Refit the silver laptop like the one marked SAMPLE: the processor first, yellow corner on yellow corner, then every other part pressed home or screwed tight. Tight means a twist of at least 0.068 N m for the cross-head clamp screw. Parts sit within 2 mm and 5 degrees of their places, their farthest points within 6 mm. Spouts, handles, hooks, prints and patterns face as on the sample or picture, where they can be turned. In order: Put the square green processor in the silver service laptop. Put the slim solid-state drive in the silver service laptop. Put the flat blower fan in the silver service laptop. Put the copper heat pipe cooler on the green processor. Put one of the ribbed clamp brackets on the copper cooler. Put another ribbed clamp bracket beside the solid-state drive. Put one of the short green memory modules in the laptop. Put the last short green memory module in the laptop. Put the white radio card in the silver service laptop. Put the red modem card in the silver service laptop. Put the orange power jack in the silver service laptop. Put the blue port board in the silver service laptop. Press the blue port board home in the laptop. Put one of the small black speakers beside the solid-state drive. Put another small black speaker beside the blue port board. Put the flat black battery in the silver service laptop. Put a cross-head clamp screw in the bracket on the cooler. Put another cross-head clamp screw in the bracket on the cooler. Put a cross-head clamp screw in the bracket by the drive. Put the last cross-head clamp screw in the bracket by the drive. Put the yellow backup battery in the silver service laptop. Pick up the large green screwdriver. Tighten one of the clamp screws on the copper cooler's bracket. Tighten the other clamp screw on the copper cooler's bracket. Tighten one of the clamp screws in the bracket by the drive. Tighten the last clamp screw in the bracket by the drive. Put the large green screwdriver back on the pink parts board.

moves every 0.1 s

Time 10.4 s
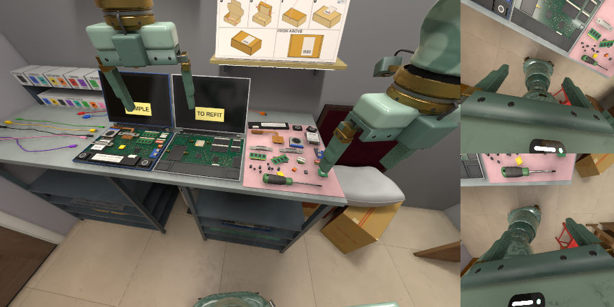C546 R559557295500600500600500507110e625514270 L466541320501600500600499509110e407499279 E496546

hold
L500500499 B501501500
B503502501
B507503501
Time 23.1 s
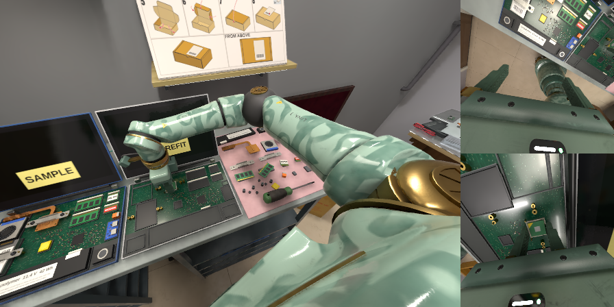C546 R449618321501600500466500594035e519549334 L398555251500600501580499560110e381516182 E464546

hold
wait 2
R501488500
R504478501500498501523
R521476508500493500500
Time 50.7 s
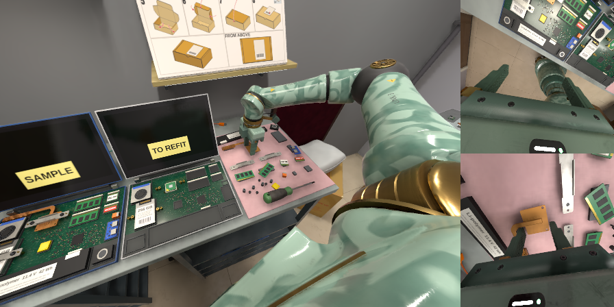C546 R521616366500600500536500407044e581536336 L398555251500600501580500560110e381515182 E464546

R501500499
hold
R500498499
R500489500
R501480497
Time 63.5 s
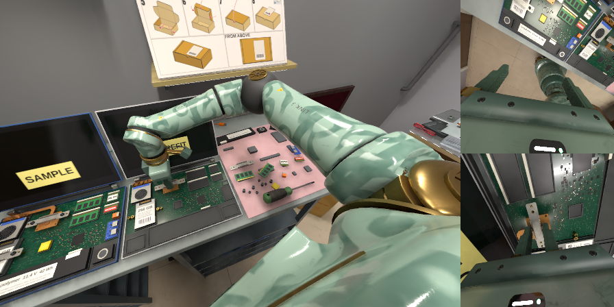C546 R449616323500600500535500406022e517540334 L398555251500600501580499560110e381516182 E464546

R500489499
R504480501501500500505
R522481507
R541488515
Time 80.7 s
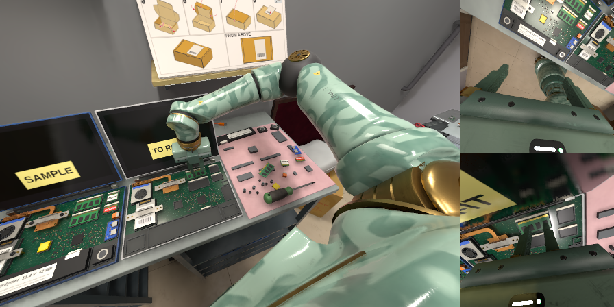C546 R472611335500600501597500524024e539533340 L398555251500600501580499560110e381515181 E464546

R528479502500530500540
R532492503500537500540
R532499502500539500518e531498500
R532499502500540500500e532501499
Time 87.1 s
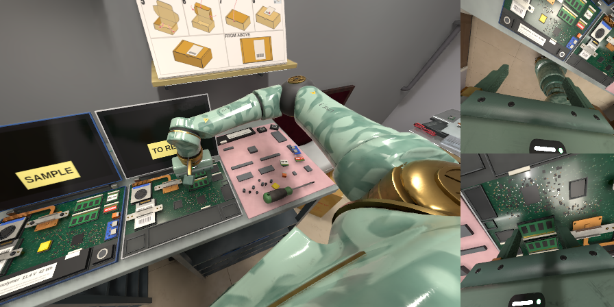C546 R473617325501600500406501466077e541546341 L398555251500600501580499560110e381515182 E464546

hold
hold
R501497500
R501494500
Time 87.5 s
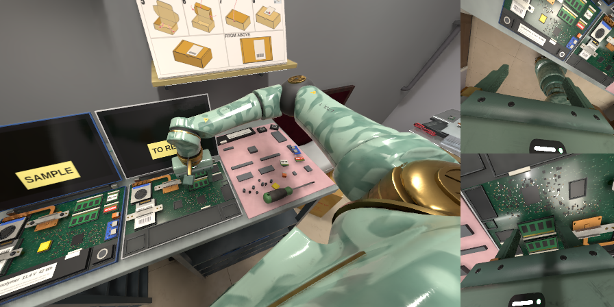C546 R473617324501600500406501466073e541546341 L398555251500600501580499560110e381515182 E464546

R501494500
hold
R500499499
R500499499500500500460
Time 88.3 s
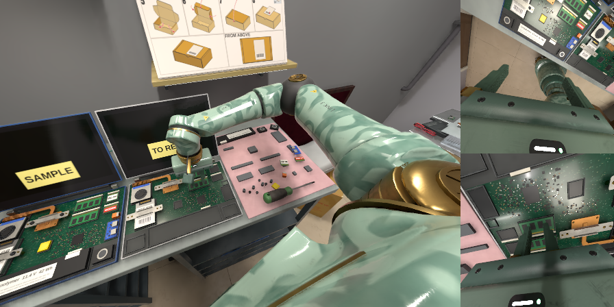C546 R473616324501600500406501466024e541545341 L398555251500600501580499560110e381515182 E464546

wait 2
R501500500
R501502500
R501503499
R500503499
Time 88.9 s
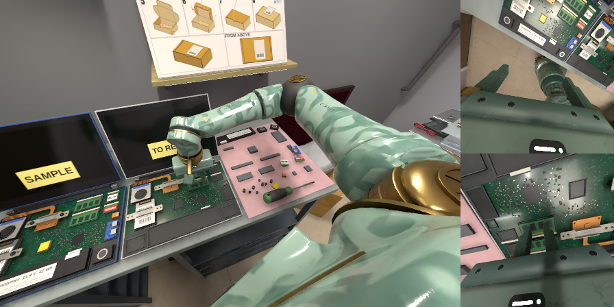C546 R473617324501600500406501466024e541545341 L398555251500600501580499560110e381515182 E464546

R500504500
R500506500
R500510500
R501512500
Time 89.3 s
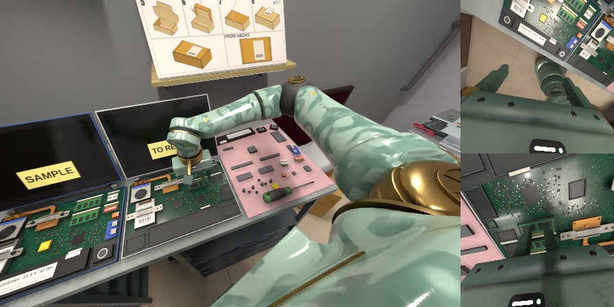C546 R473617325500600501406500466024e541546342 L398555251500600501580499560110e380516182 E464546

R501513500
hold
hold
R500502500
R502492500500500499515
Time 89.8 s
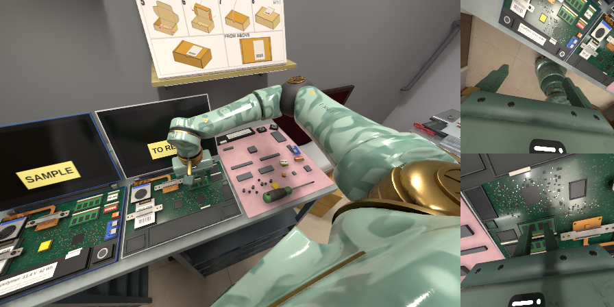C546 R473617325501600500406501466024e541546342 L398555251500600501580499560110e381516182 E464546

R511478503500501500500
R524469506500503501500
R540479511500505500500
R551493515500507500500
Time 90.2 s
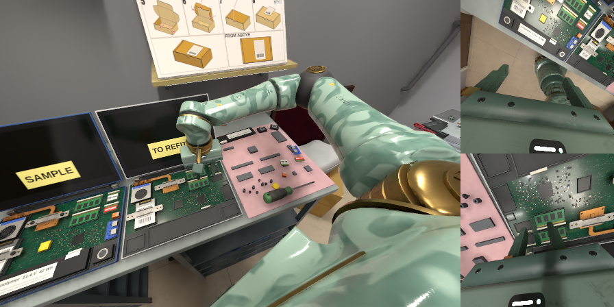C546 R483608328500600501405501470039e552540342 L398555251500600501580499560110e381515182 E464546

R556499517500508500500
R557500516500508499500
R558500516499509499500
R557500516499509499500
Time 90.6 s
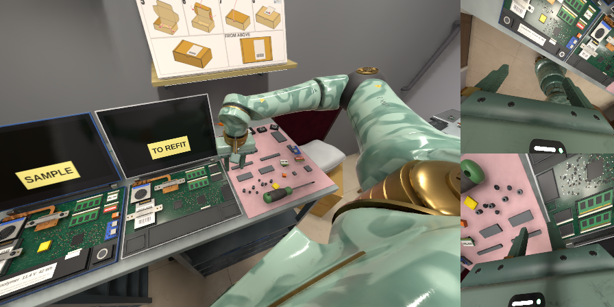C546 R508608335500600500402500482039e579540337 L398555251500600501580499560110e381515182 E464546

R557500517500508499500
R556500517500508499500
R557500517500508500500
R557501516500508500500
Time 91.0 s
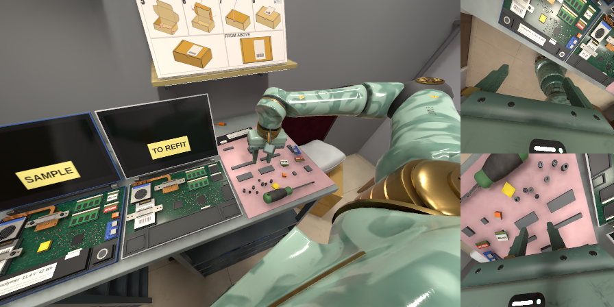C546 R532608342500600499400500494039e601541324 L398555251500600501580499560110e381515182 E464546

R555502516500507499500
R549505515500505499500
R534510510500503499500
R519513506
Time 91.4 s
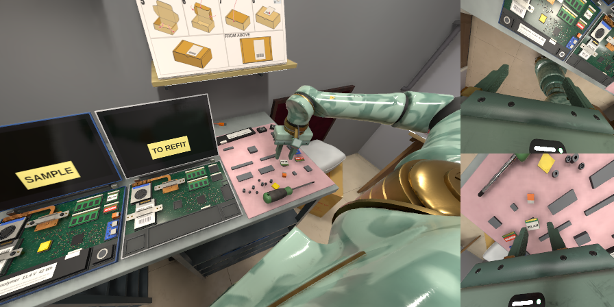C546 R552610348500600499400500502039e613542312 L398555251500600501580499560110e381515182 E464546

R508509503
hold
hold
hold
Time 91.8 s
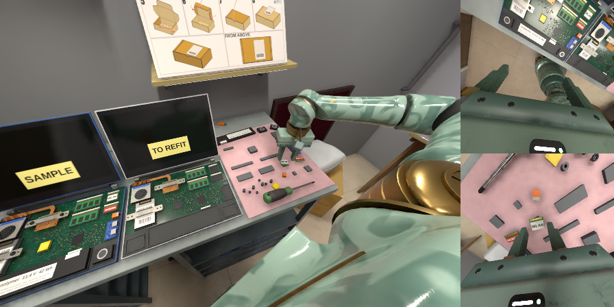C546 R555612349501600499400501502039e613542311 L398555251500600501580500560110e381515182 E464546

R500505499501501500500
R500510498
R500511499
R500509500
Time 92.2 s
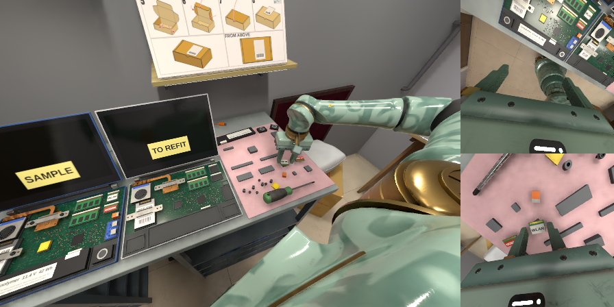C546 R555616349501600500400501503039e613543312 L398555251500600501580500560110e381515182 E464546

R500505500
hold
R500500499
hold
R500500500
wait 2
R500500500
hold
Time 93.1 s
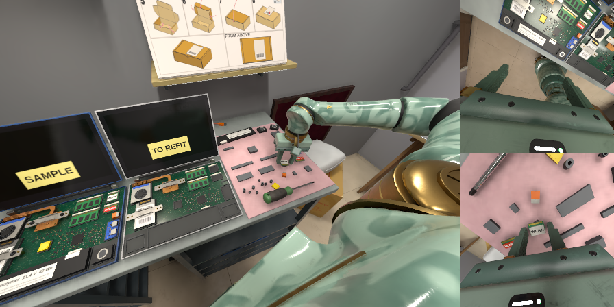C546 R554618349501600500400501503039e613543312 L398555251500600501580500560110e381515182 E464546

hold
R501500500500500500479
hold
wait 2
R500498500500499500500
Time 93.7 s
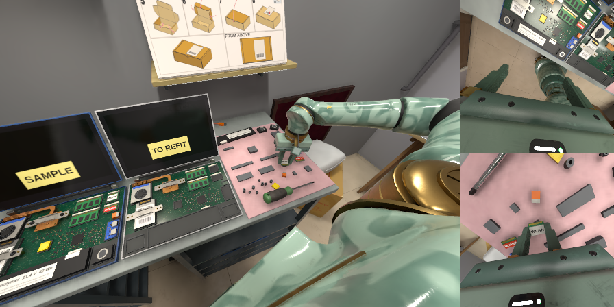C546 R555618349501600500400501503029e613543312 L398555251500600501580500560110e381515182 E464546

R500489500500497500500
R498479499500493500500
R489477498500481500500
R478481497500468500500
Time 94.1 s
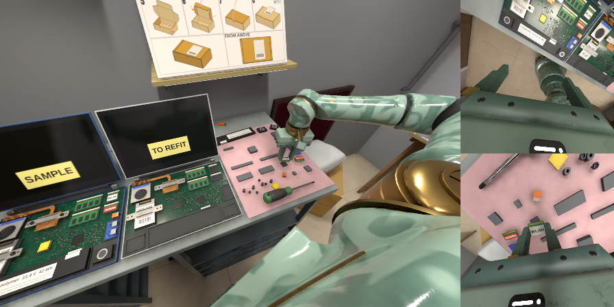C546 R552611349501600500401501488029e613542312 L398555251500600501580500560110e381515182 E464546

R473489497500462500500
R473496497500460500500
R473499497500458500500e483498519
R473499496500458501500e482495519
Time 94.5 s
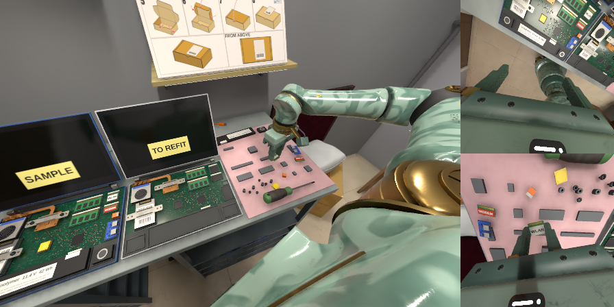C546 R541608348501600500425501434029e606542320 L398555251500600501580500560110e381515182 E464546

R472499496500459501500
R473500497500459500500
R473500497500459500500
R473499497500459501500
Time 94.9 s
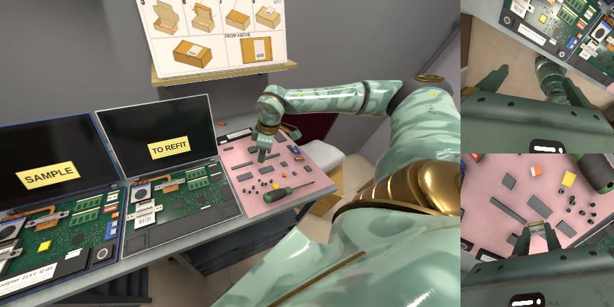C546 R528608346501600500479500402029e597540327 L398555251500600501580500560110e381515182 E464546

R474499496500459501500
R474500496500459500500
R473500497500459500500
R473499497500459500500
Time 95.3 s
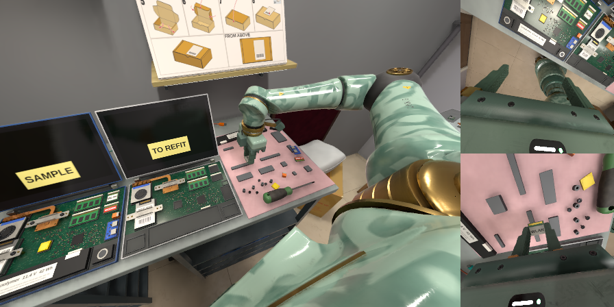C546 R516608345501600500541500409029e586539334 L398555251500600501580500560110e381515182 E464546

R473499497500459500500e473492512
R473499497500459500500e472491511
R473499497500459501500e473493509
R473500496500458501500
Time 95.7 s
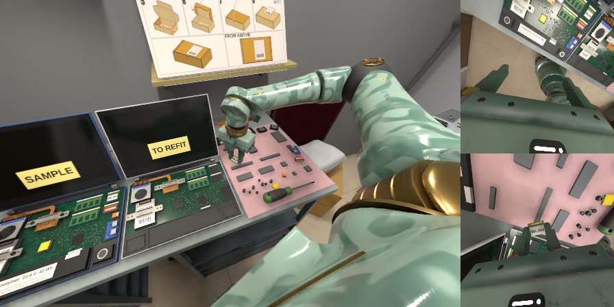C546 R504608343501600500587499450029e574535338 L398555251500600501580500560110e381515182 E464546

R474500496500459500500
R473500497500459500500
R470504497500460500500
R470509496500463500500
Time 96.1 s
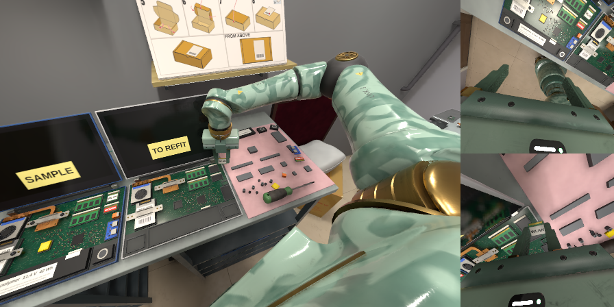C546 R492609342501600500599499510029e561534341 L398555251500600501580500560110e381515182 E464546

R478515497500475501500
R488518498500488501500
R496512499
R499504500
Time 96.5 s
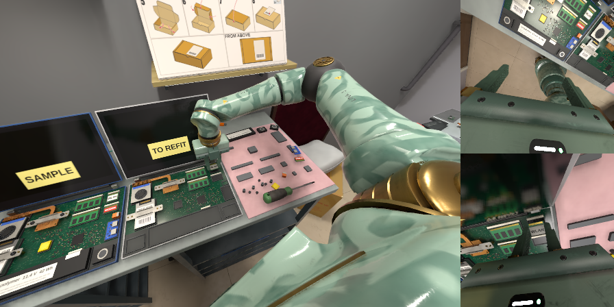C546 R485615341501600500594499534029e553536342 L398555251500600501580500560110e381515182 E464546

hold
hold
R501502499501499500500
R501504499
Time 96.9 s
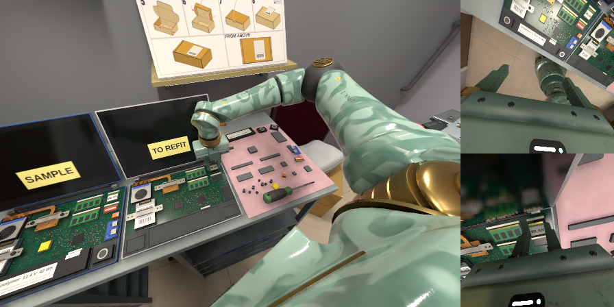C546 R485616341501600500594499535029e553537342 L398555251500600501580499560110e381515182 E464546

R501505500
R500504500
hold
hold
hold
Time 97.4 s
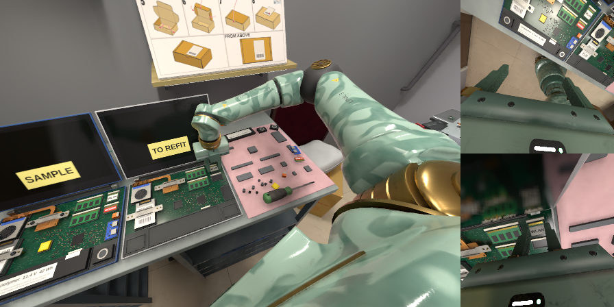C546 R485618341501600501594499535029e553538342 L398555251500600501580499560110e381516182 E464546

R500500500500500500510
R500500500500500500505
hold
hold
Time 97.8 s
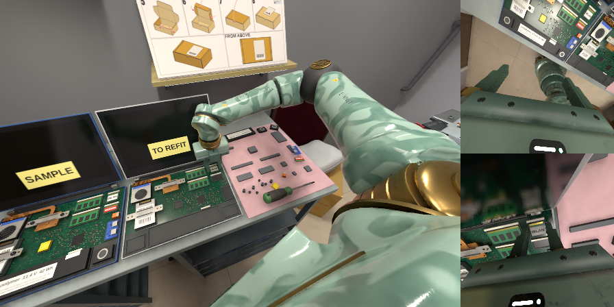C546 R485618341501600501594499535034e553538342 L398555251500600501580499560110e381516182 E464546

R501497499
R501494499
R500494500
R500496500
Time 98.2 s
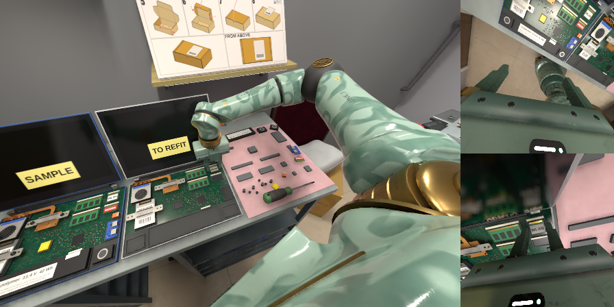C546 R485616341501600500594499535034e553537342 L398555251500600501580499560110e381516182 E464546

hold
hold
R500500500500500500478
hold
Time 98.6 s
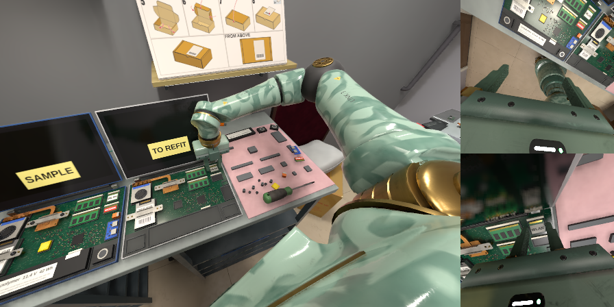C546 R485616341501600500594499535026e553537342 L398555251500600501580500560110e381516182 E464546

hold
hold
hold
R501501500
R501502500
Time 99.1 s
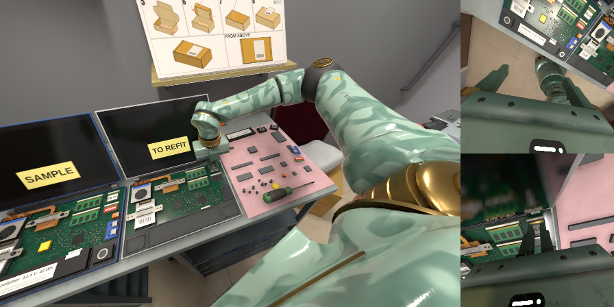C546 R485616341501600500594499535012e553537342 L398555251500600501580499560110e381516182 E464546

R500502500
R500503500
R500505500
R500507500
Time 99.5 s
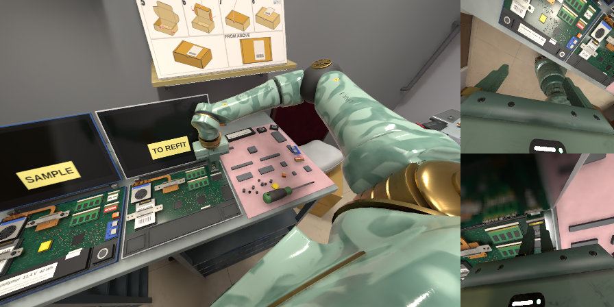C546 R485617342501600501594499535012e553537342 L398555251500600501580499560110e381516182 E464546

R501510500
R501513500
hold
R501513500
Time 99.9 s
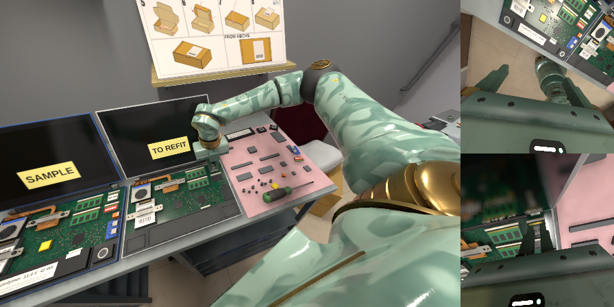C545 R485618342500600501594499535012e552538343 L398555251500600501580499560110e380516182 E464546

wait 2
R501502499
R503491500499502500533
R512478501500513500500
R523470502500525500500
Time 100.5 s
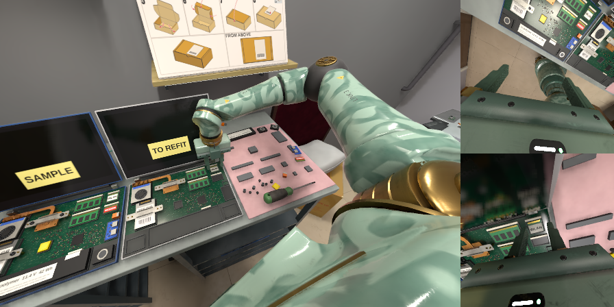C546 R488613341501600500596499527045e556535341 L398555251500600501580499560110e381515181 E464546

R531480503500534500500
R534493505500539500500
R534500505500540500500
R534500504500541500500
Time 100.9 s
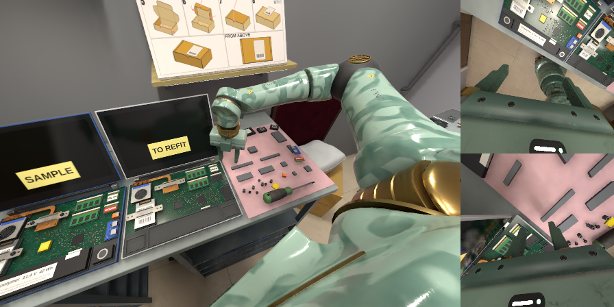C546 R501608344500600500596500471045e571535339 L398555251500600501580499560110e381515181 E464546

R534499504500541500500
R534500504500541500500
R533501504500540500500
R534500505500540500500
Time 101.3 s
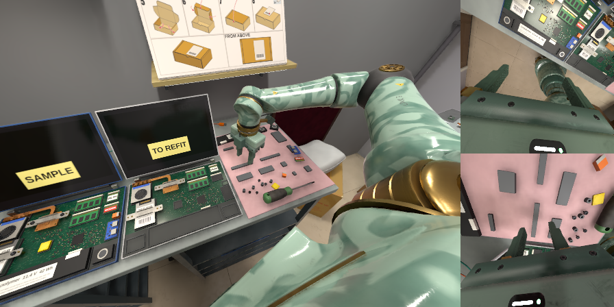C546 R516608346500600500561500421045e586538334 L398555251500600501580499560110e381516182 E464546

R534500505500541500500
R534500504499541499500
R533500504499540499500
R533500505500540500500
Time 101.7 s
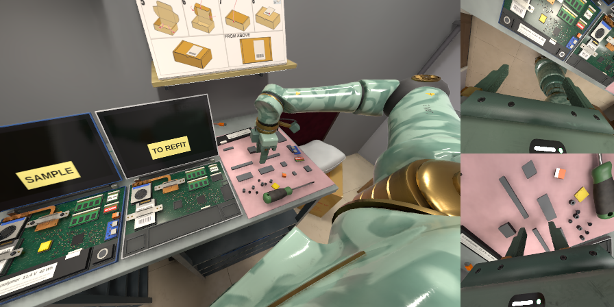C546 R531608348501600499504499400045e598540326 L398555251500600501580499560110e381516182 E464546

R534500505500541500500
R533500504500540499500
R533500504500540499500
R533499505500541500500
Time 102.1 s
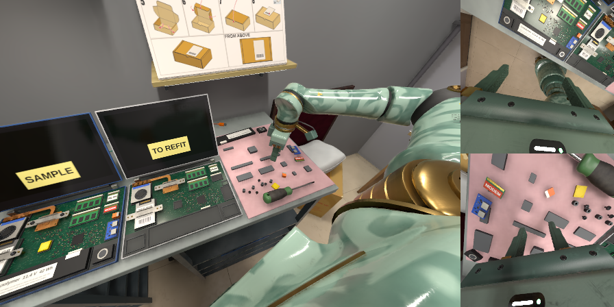C546 R546608350501600499444500417045e609542317 L398555251500600501580499560110e381516182 E464546

R533500504500540500500
R534500504500540499500e515504479
R538501505500538499500e516507477 Le500500500
R539504506500534500500e515506477
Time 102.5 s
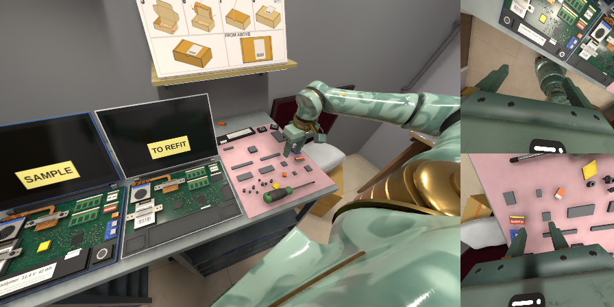C546 R562608352501600499407500464045e617543307 L398555251500600501580499560110e381515181 E464546

R531509504500523500500e509503484
R520513502500510499500e504502492
R508509502500503499500e501501497
R502503501e500501499
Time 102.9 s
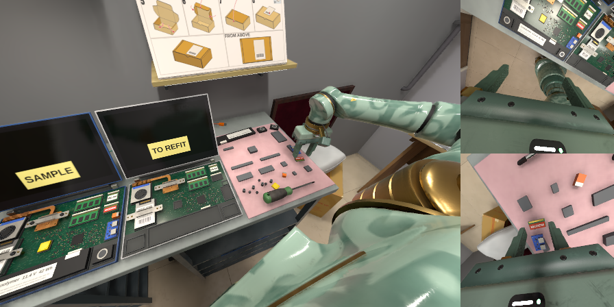C546 R571612354501600499401500485045e619544302 L398555251500600501580499560110e381515181 E464546

hold
hold
R500505499
R500510499501499500500
